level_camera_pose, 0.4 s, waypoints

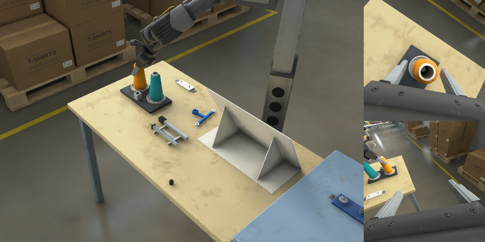R 49 960 2150, -84 42 -34, -42 -10 90, 110. L -206 1079 1695, -41 88 21, 46 0 89, 79. Camera 1211, 0 64 77, 100 -1 0
R512740787416542466458490590110 L448770674459588521546500589079

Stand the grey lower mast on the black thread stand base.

L451764672458588522546500589080
